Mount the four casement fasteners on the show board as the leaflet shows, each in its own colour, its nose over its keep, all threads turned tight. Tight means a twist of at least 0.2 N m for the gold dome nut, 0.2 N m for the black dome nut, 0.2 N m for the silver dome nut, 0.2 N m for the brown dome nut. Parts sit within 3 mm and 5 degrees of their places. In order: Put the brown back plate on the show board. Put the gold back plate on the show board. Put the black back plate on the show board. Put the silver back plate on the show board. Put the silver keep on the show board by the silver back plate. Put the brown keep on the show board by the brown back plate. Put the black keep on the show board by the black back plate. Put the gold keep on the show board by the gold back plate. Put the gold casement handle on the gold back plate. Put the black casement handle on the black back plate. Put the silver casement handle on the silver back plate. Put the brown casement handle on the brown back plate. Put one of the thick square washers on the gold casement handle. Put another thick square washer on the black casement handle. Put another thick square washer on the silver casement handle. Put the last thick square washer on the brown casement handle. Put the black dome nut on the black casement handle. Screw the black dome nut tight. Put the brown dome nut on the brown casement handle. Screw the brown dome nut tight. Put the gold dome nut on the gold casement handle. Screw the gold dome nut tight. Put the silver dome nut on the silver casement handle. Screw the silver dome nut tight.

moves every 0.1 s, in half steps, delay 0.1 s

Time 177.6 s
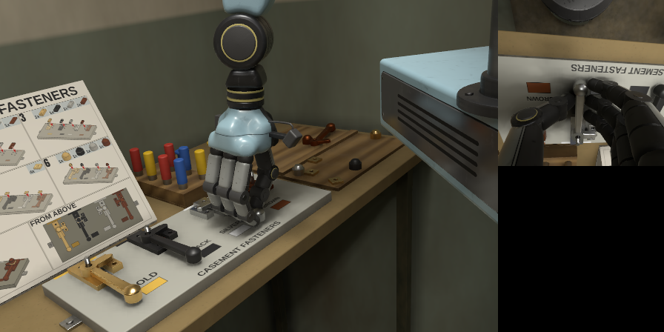C521 R495589436491600499434493425017t500478675i530520678m500518679r470518678e537410428

R502500500t500497500i500499500m500499500r500499500
R502486500t500494500i500503500m500504500r500505500
R502464500500502500500t500490500i500506500m500509499r500509500
R509452521500510500500t500494500i500506500
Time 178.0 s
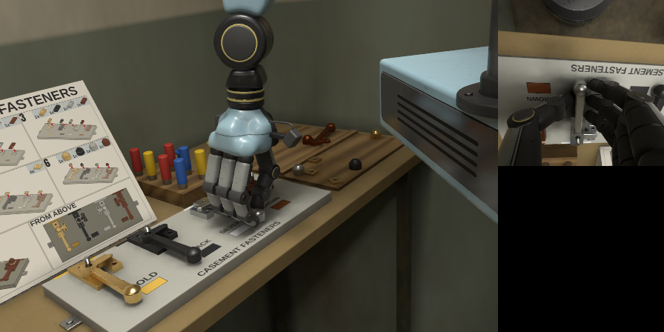C521 R495587436491600499434493425024t500473675i530522678m500521678r470520678e540408427

R523456551500520500500t500499501i500504500m500505500
R539472585500530498500
R552484607500536498500
R555492618500540498500
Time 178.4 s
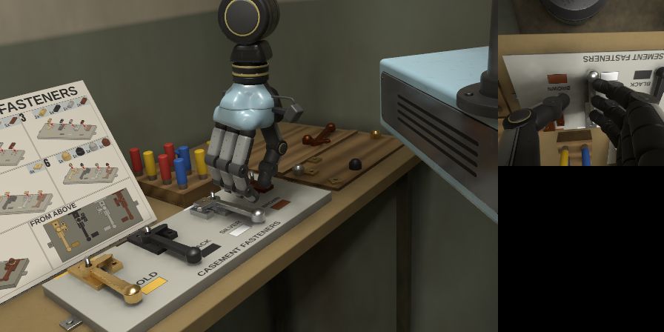C521 R500579448491600500423494437034t500470676i530527678m500527678r470527678e551405431

R557498622500540498500
R557500624500540498500
R559500624500540498500
R559500622500542496500
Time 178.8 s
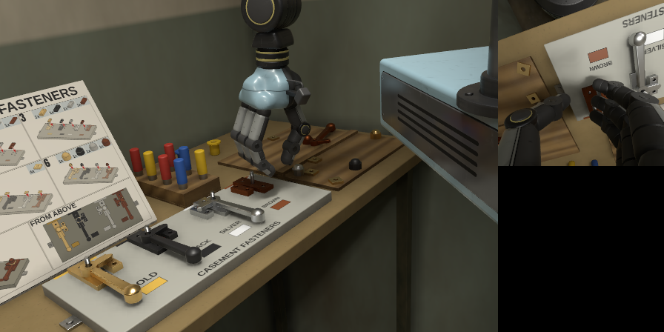C521 R512579472493600502408494461034t500470676i530527678m500527678r470527678e561408441

R559500622502542496500
R555500622502540498500
R557500622502540498500
R559500624500540498500
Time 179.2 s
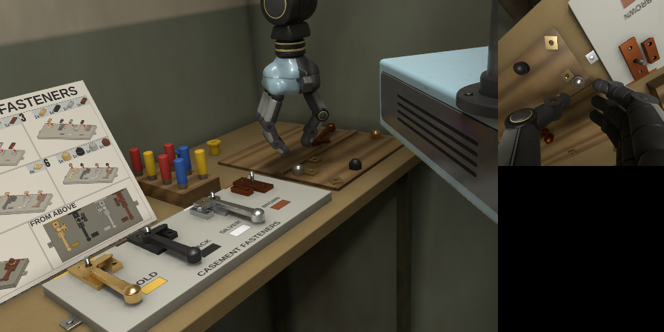C521 R523579497496600504401496489034t500470676i530527678m500527678r470527678e567413449

R557500622500540498500
R557500624500542496500e508538537
R557500622500542496500e504542536
R553502615500538498500e506546538
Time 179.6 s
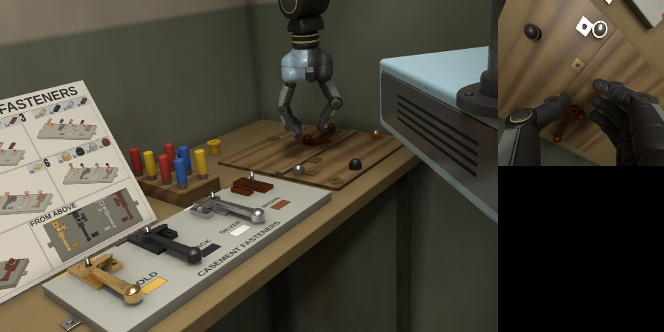C521 R535579523499600503402498518034t500470676i530527678m500527678r470527678e570421457

R551504609502536498500e510548539
R544508595502532498500e506546534
R535512578500526498500e504546532
R527516556500520500500
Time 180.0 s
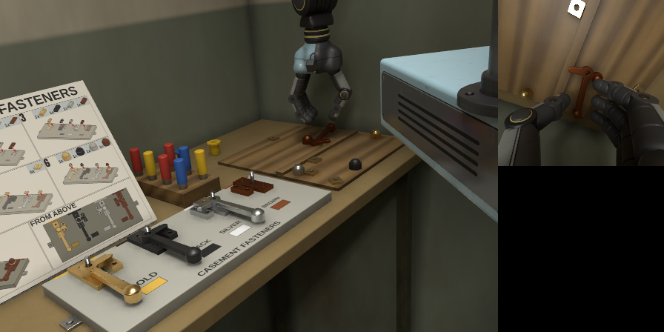C521 R545580544501600503409500542034t500470676i530527678m500527678r470527678e572431465

R520520537502514500500
R511518521502508498500
R502510508502504498500
R498504502
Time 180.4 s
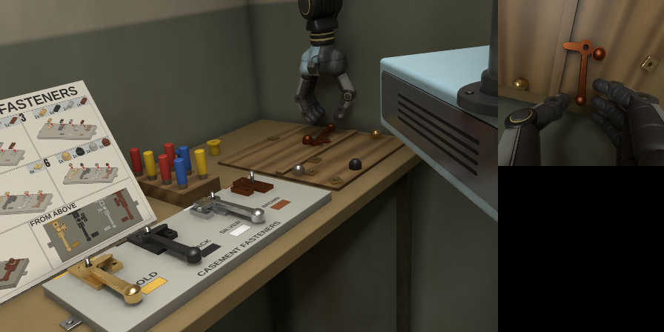C521 R548584551502600503413501550034t500470676i530527678m500527678r470527678e571436468

hold
hold
hold
hold
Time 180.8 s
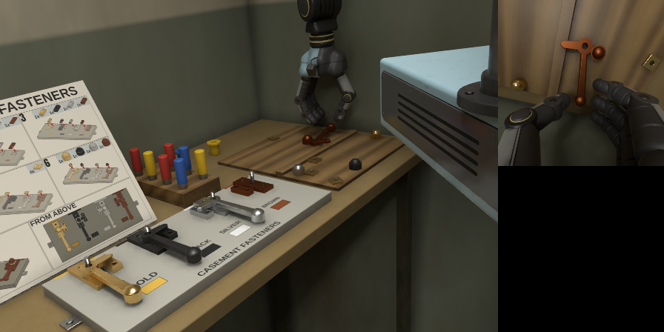C521 R548584551502600503414500550034t500470676i530527678m500527678r470527678e571436468

R502500500
R502512498
R500526498
R500534498498502502500
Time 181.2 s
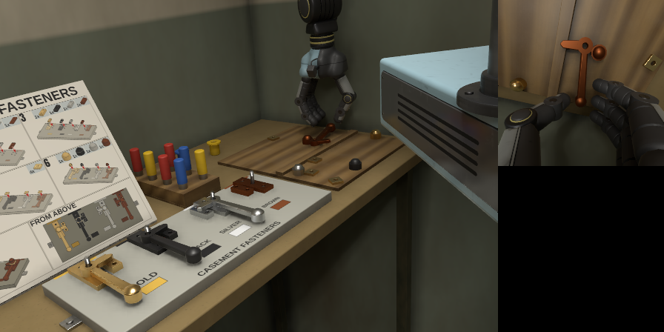C521 R548586551502600504413500550034t500470676i530527678m500527678r470527678e571437468

R500532500
R502524500500500500500
R500514500
R498508498
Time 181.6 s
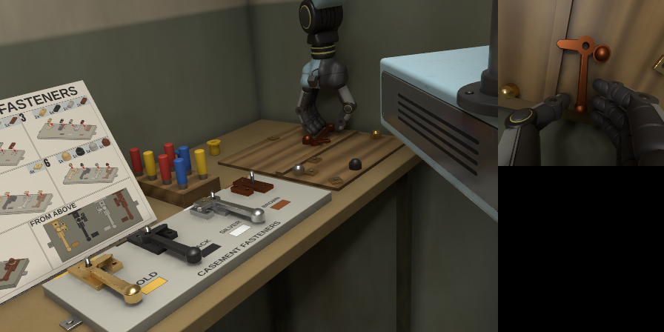C521 R548591551502600503414500550034t500470676i530527678m500527678r470527678e571441470

hold
hold
Rt500502500i500499500m500498500r500499500
Rt500505500i500496500m500495500r500496500
Rt500505500m500495500
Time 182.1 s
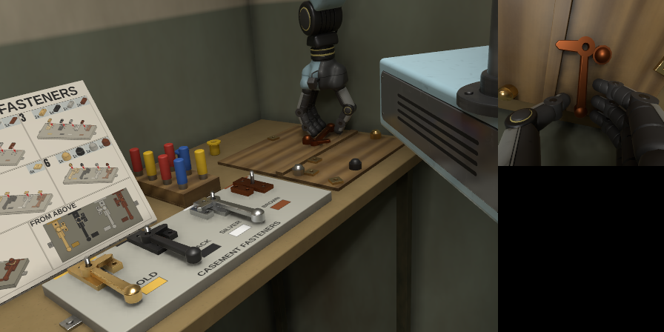C521 R548592551502600503414500550032t500471676i530527678m500526678r470527678e571441470

Rt500505500i500496500m500495500r500496500
Rt500505500i500496500m500495500r500496500
Rt500505500i500496500m500495500r500496500
Rt500505500i500496500m500495500r500496500
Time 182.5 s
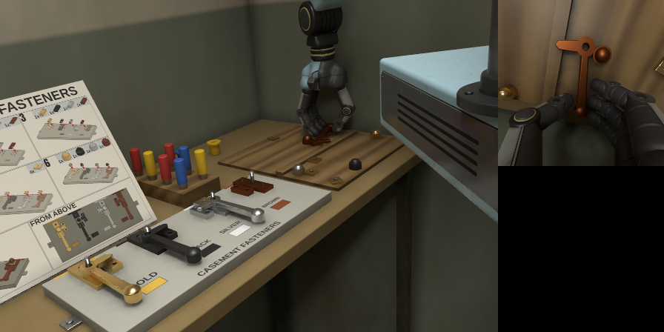C521 R548592551502600503414500550020t500477676i530522678m500520678r470522678e571441470

Rt500505500i500496500m500495500r500496500
Rt500505500i500496500m500499500r500496500
Rt500500499i500496500r500496500
Rt500501499i500501500m500498499r500501500
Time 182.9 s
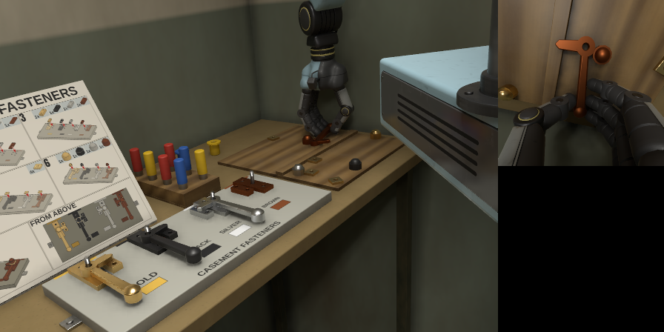C521 R548592551502600503414500550014t500480676i530517678m500518679r470518678e571441470

Rt500510496i500496498m500493497r500496498
Rt500519492i500492497m500489496r500492497
Rt500524489i500488496m500486495r500488496
R500498500
R500496500
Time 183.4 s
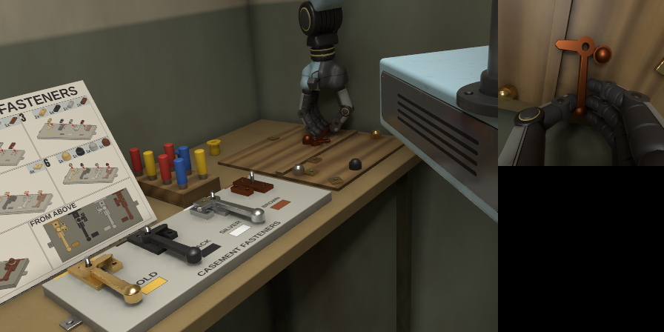C521 R548592551502600503414500551010t500482675i530516677m500516678r470517677e571441470

R500494500i500490496
R500492500
R500490500
R500484500
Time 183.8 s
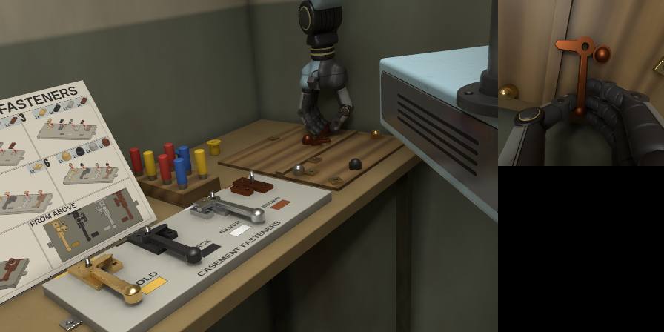C521 R548591551502600503414500550010t500482675i530516678m500516678r470517677e571441470

R500478500
R500474500
R502472500
R502478500
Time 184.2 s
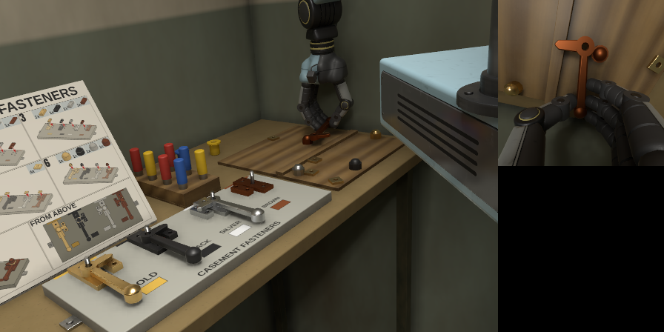C521 R548587551502600503414500550010t500482675i530516678m500516678r470517677e571438469

R500486498
hold
R500496500
hold
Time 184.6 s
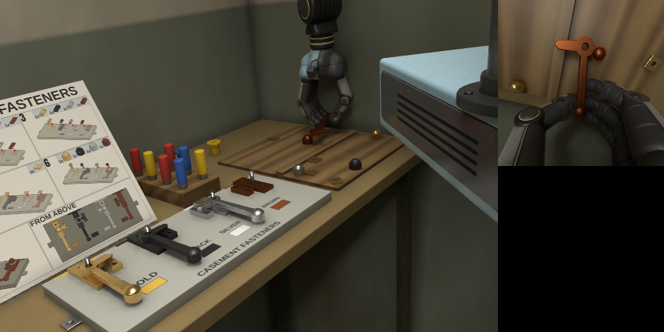C521 R548585551502600503414500550010t500482675i530516678m500516678r470517677e571437468

hold
R495482488500512502500
R490468471500522502500
R479464445500534502500
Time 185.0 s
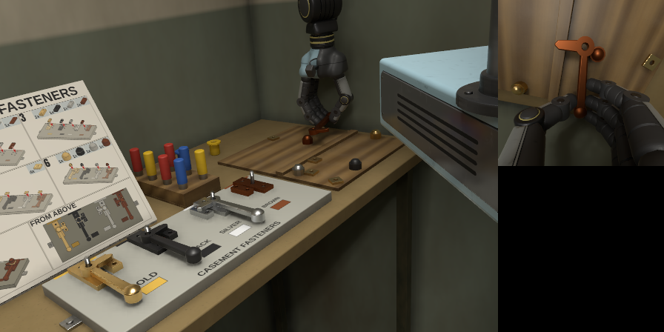C521 R547582549501600503418499557010t500482675i530516678m500516678r470517677e570433466

R471474422500542502500
R462484401500552504500
R457488385500560504500
R455494377500564502500
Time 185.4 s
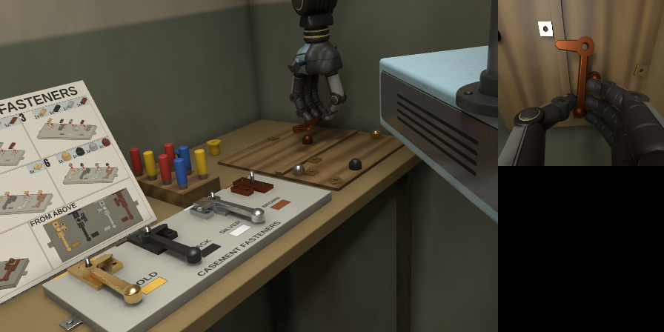C521 R540579530500600504443497582010t500482675i530516678m500516678r470517677e562422455

R453496377502564502500
R453498377502562502500
R455498377502562502500
R455498379500562502500
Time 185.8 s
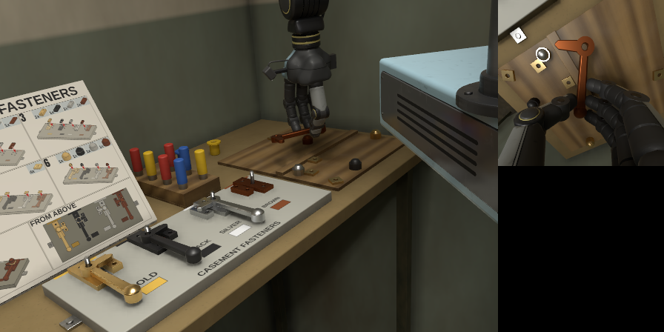C521 R531578505501600506484495599010t500482675i530516678m500516678r470517677e548413440

R455498383502560502500
R459498389502558502500
R460498395502554500500e431486414
R462500399502552500500
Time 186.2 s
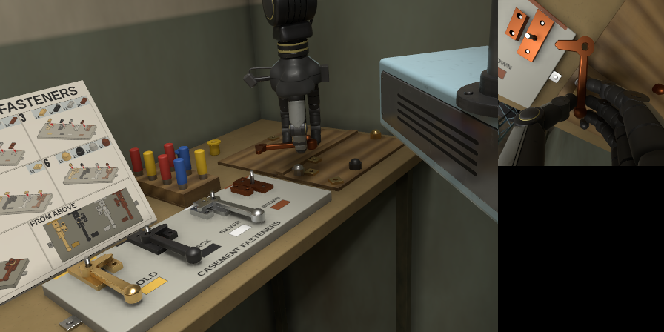C521 R522578482502600507525493596010t500482675i530516678m500516678r470517677e535408423

R460500399502552500500
R466500408502548500500
R471502420502540500500
R476504438500532500500
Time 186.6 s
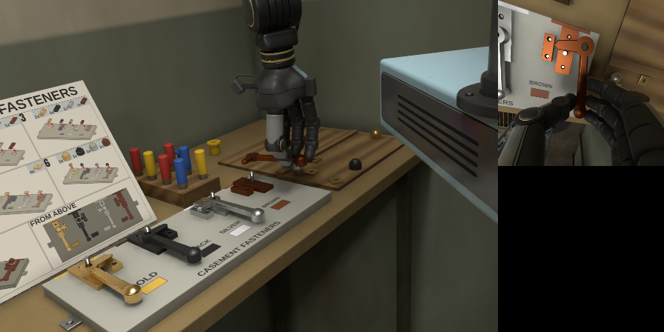C521 R515579463505600508556491582010t500482675i530516678m500516678r470517677e524407407

R483506455500524500500
R492506473500516500500
R497504488
R498500496500502500500
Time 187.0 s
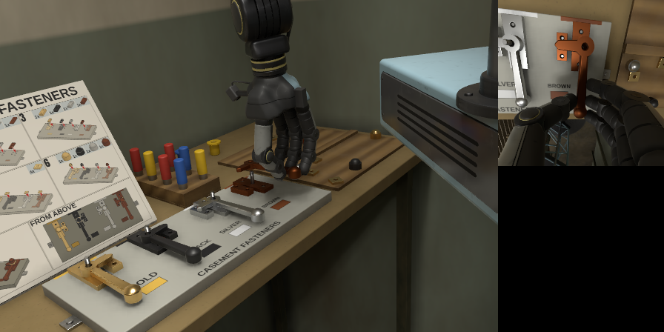C521 R513580457506600507566491575010t500482675i530516678m500516678r470517677e520408401

hold
hold
hold
R502500500
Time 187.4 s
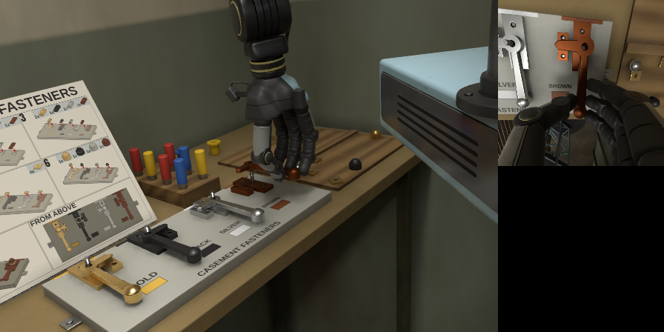C521 R513580457506600507566491575010t500482675i530516678m500516678r470517677e520408401

R502504498504498502500t500521490i500489495r500488495
R504508496506498504500
R504508496
R502508500
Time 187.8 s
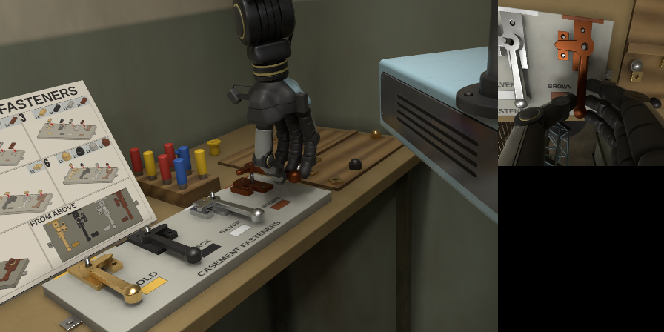C521 R513582456505599509565490575010t500482675i530516677m500516678r470517677e521408402

R498510500500500502500
R500510500
R502510500
R500510498
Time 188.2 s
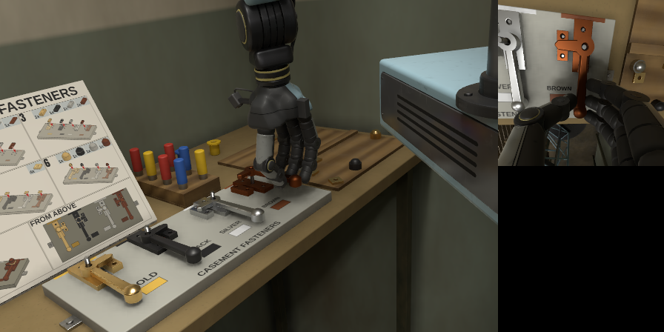C521 R513584456504599509566490575010t500482675i530516677m500516678r470517677e521409405

R500510498
R500510500
R502510500
R500510500
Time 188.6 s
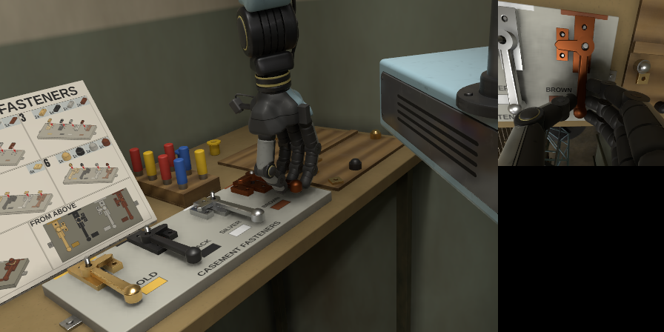C521 R513587456504599509566490575010t500482675i530516677m500516678r470517677e520411407

R500510500
R500510500
R500506500
hold
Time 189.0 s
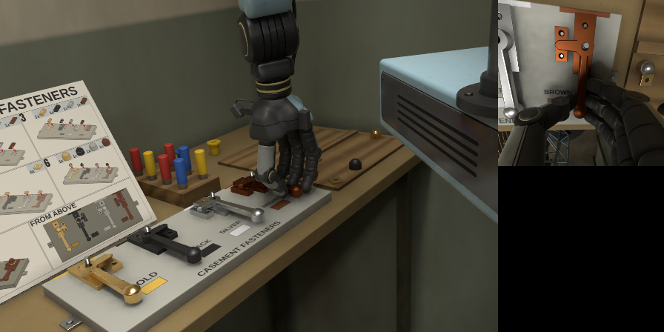C521 R513589456504599509566490575010t500483675i530516677m500516678r470517677e520412409

R500498500
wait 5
R502500500t500512496i500494498m500492498r500493498
Rt500501500i500499500m500499500r500499500
Rt500499500i500501500m500501500r500501500
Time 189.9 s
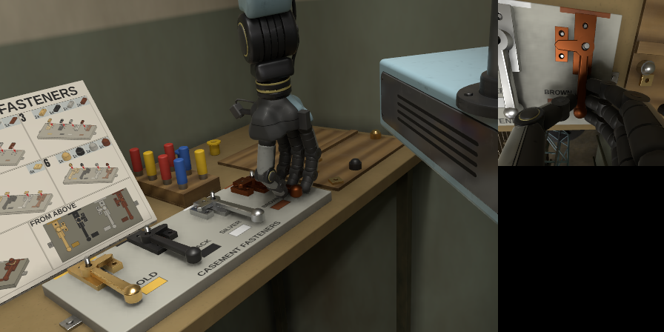C521 R513589456504599509566490575011t500482675i530516677m500516678r470517678e520412409

hold
Rt500499499i500501499m500500499r500500499
Rt500499500m500501500r500501500
Rt500496500i500503500m500503500r500503500
Rt500496500m500504500r500503500
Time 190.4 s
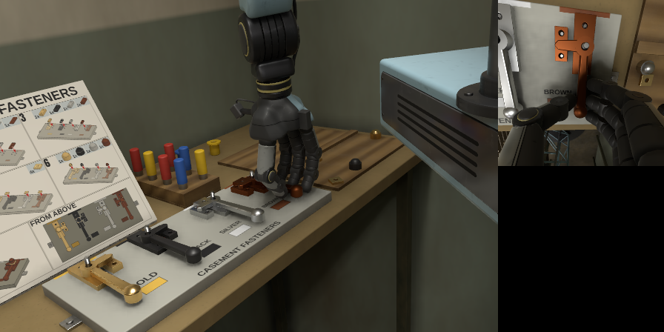C521 R513589456504599509566490575015t500481675i530518677m500519678r470520678e520412409

Rt500495500m500502500
Rr500500499
R500492500t500494501i500503500m500503500r500502500
R500474500t500490501i500506501m500506500r500505501
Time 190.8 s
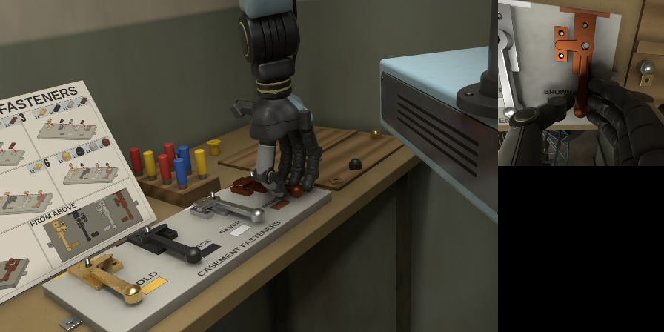C521 R513589456504599509566490575021t500477675i530520677m500521678r470522677e520412408

R500458500498500500500t500493501r500505501
R500448500492500504500t500497500i500504500
R502452502488500505500r500502500
R502458504488500505500
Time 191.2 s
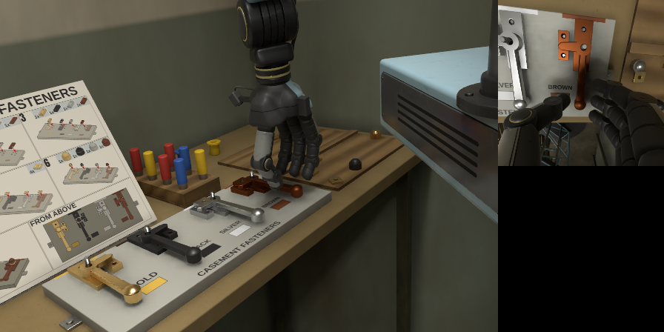C521 R513580456502600506566494575034t500470676i530526678m500527678r470526678e526405405

R502470502490498503500i500501500
R500482500494500502500
hold
hold
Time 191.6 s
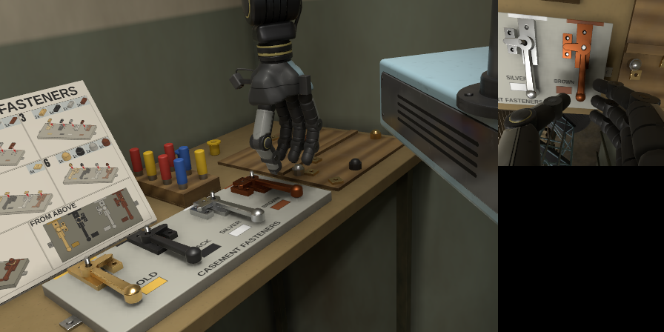C521 R513575456500600500566500575033t500470675i530527678m500527678r470527678e530403406

hold
hold
hold
Rt500493503i500512503m500508502r500512503
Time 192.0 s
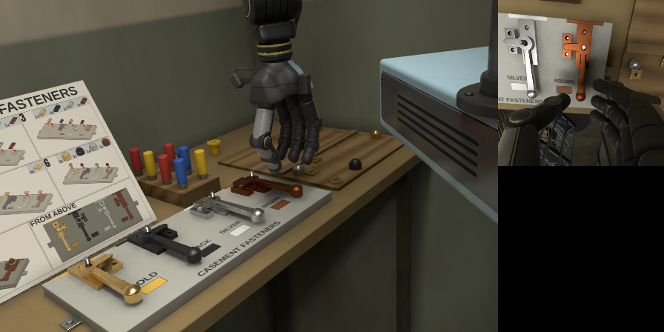C521 R513575456500600500566500575033t500470675i530527678m500527678r470527678e529403406

Rt500473507i500537505m500527505r500538505
Rt500454505i500571495m500545503r500570495
Rt500450498i500578479m500548498r500578479
Rt500463495i500557475m500537495r500556475
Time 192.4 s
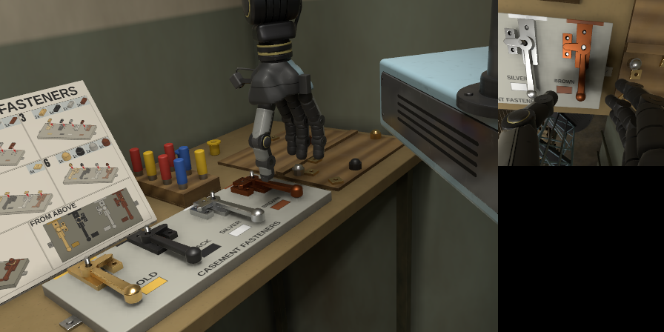C521 R513575456500600500566500575116t500431682i530595676m500570683r470595676e529403406

hold
Rt500486496i500511492r500512491
Rt500493497i500505496m500503499
Rt500498498m500500499
